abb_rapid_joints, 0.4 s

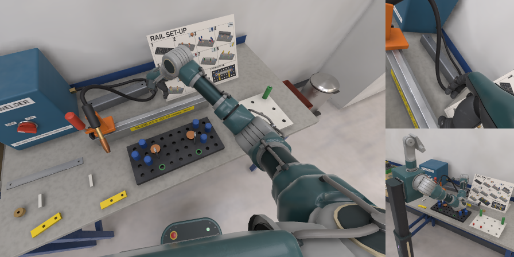R joints 45 12 -42 80 40 -71 -5, 623 49 158, 0 -1 -100, 71 70 -1, 43, tips 15 17 124, 24 76 126, 6 75 126, -10 40 66, -22 39 59. Torso joints 846. Base. Head -9 59. Camera 121 -13 701, 50 -7 -86, -15 -99 0
MoveAbsJ [45.5,11.5,-41.8,79.7,40.5,-71.3,-5.4], vmax, fine, tool0;
g_MoveTo 43.1;
Set_thumb [14.6,17.4,124.3];
Set_index [23.5,75.6,125.7];
Set_middle [6.3,75.4,125.7];
Set_ring [-9.9,40.4,65.6];
Set_little [-21.6,38.9,59.5];
Set_torso [846.1];
Set_base [0.0,0.0,0.0];
Set_head [-8.6,59.3];

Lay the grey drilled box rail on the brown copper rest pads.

MoveAbsJ [48.8,9.3,-39.1,70.2,30.6,-68.5,6.5], vmax, fine, tool0;
g_MoveTo 43.0;
Set_thumb [14.7,17.3,124.3];
Set_index [23.5,75.0,125.6];
Set_middle [6.3,75.4,125.8];
Set_ring [-9.9,40.3,65.3];
Set_little [-21.1,39.1,58.9];
Set_base [-0.2,0.1,0.0];
